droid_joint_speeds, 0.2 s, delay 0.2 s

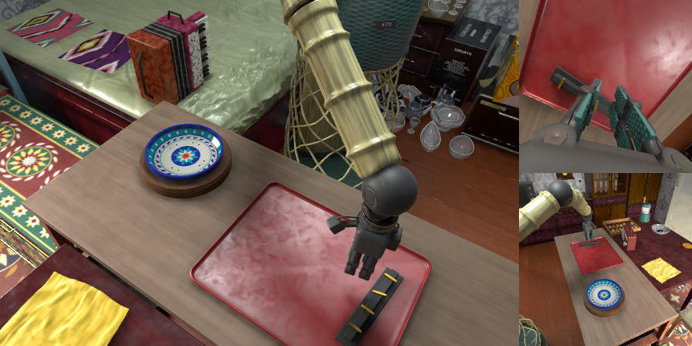R joints 119 20 26 74 -40 -56 -40, 908 -262 112, -1 -1 -100, -88 47 0, 26. Torso joints 610. Camera 1304 -523 829, -68 9 -73, 12 99 1

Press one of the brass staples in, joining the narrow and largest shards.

[-0.15, -0.09, 0.01, -0.14, 0.02, 0.04, -0.01, 0.77, 0.000]
